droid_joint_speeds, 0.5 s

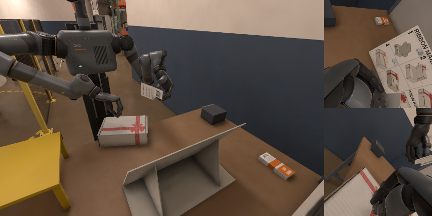R joints 84 62 -114 128 -2 -23 71, 444 20 140, 28 10 -95, 29 94 19, 0, tips 15 43 121, 24 52 125, 6 52 125, -13 51 121. L joints 9 25 -5 130 26 -85 124, 585 206 269, 57 -74 -36, -42 -64 65, 10, tips 17 -35 122, 25 -60 124, 6 -62 124, -14 -63 121. Torso joints 673. Base. Camera 1132 -127 563, -74 46 -50, 52 86 2

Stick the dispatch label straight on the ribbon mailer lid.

[0.14, -0.50, -0.11, 0.20, 0.01, -0.65, 0.02, 0.00, 0.001, -0.108, -0.001, 0.010, 0.107, -0.005, 0.000, 0.102, 0.002, -0.009, 0.104, 0.000, 0.01, 0.00, 0.00, 0.00, 0.00, -0.01, 0.00, 0.87, 0.000, 0.008, 0.002, 0.000, -0.002, 0.000, 0.000, 0.000, 0.000, 0.000, 0.000, 0.000, -0.003, 0.000, 0.000, 0.000]
